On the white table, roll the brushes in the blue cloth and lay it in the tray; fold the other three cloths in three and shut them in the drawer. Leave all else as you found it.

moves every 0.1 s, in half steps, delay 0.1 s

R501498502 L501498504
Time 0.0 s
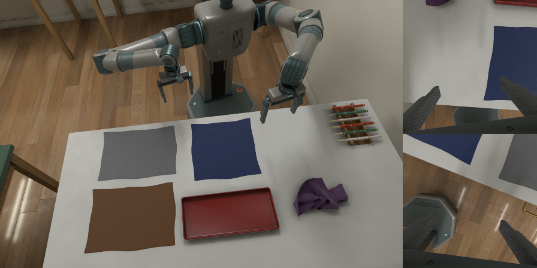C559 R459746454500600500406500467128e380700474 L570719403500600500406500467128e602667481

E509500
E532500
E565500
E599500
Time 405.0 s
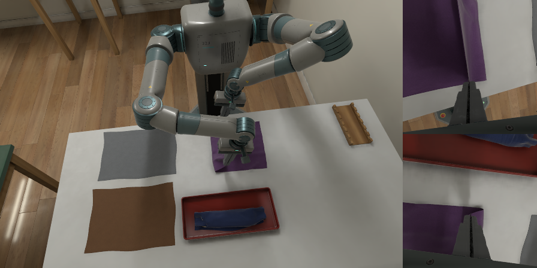C559 R517750364478597498403477494002e450675382 L515750421477597497403477494002e597633414

R530528502497500510500 L530528506500500513500
R526528502498500508500 L526528506498500513500
R523528503499500506500 L522530505498500513500
R521528504499500506500 L520530506498500513500
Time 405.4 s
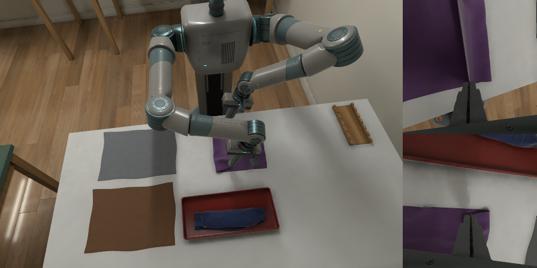C559 R522755364472596497404472495002e458678382 L520754421470595496405470494002e607640415

R517528502 L518530505498500513500
R515526501498500504500 L516526504499500511500
R513522502 L512522504500500509500
R508514502499500502500 L507516504
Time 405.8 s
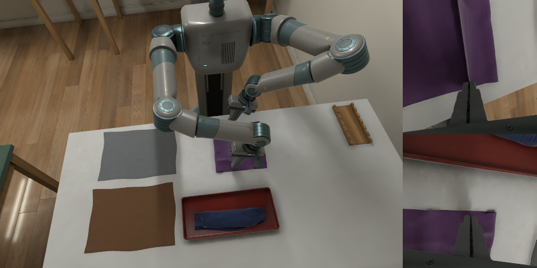C559 R525759364470595497405470495002e463680382 L523759421464593496407464495002e615648415

R504508502
hold
hold
hold
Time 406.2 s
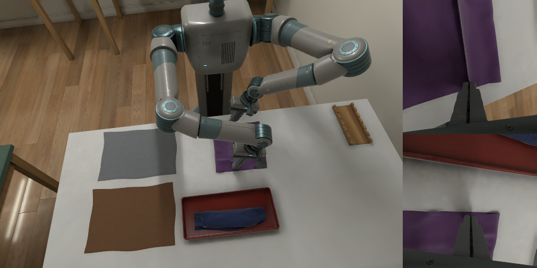C559 R526760364470595497405470495002e464681383 L523760421463593496407463495002e617650415

R499496502497500501510 L498498504500500500510
R499496502497500501512 L499498502500500500512
R501494503 L499496502
R501494503500500500504 L500494500500500500504
R501492503 L502492501
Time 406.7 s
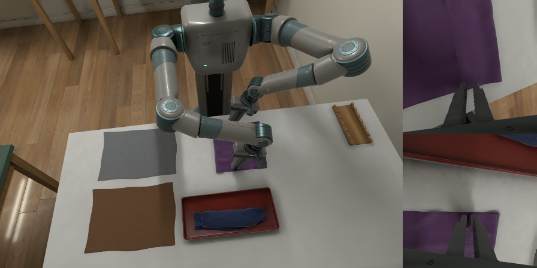C559 R526760364469595496405469495018e464681383 L523760422463593496407463494018e618650415

R501490503 L504492502
R504484502 L505486503e499478511
R505478503501500498500 L505480503499500497500e496468512
R510470503500500496500 L508470502498500495500e492456516
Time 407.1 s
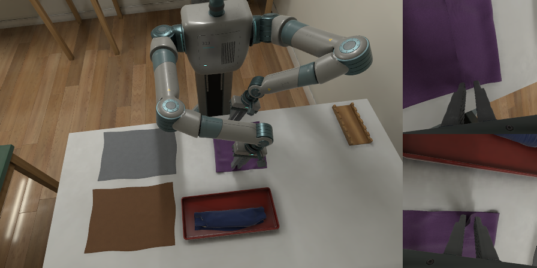C559 R527759364469595496405469495018e465680383 L524759421463593496407463494018e618647417

R512464504501500494500 L510466503500500491503e501462516
R513466505500500491500 L514466503501500489500e505472516
R518472505500500491500 L518472505501500489500e508482515
R524482506500500491500 L525482504502502487500e507482513
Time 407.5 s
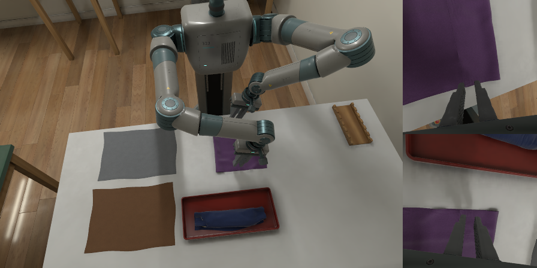C559 R529754365473596497404472495018e464677383 L526754421467594496406467494021e618642419

R533490506501500489500 L531490505503502486500
R542494506502500487500 L542496506504500484500
R548498507503500486500 L551498506502500483500
R556498508503500486500 L560500506501500480500e519494516
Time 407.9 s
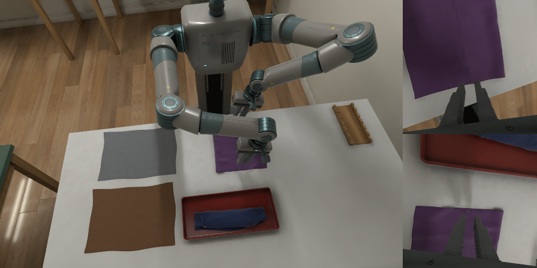C559 R534752365478598497403478495018e466678383 L532752422474597497404474495021e619638422

R563498509501500485500 L564498506502500479500e529508515
R565498509501500485500 L567498505502500479500
R563498508501500485500 L564498506504502479500
R559498508501500485500 L560500506503502481500
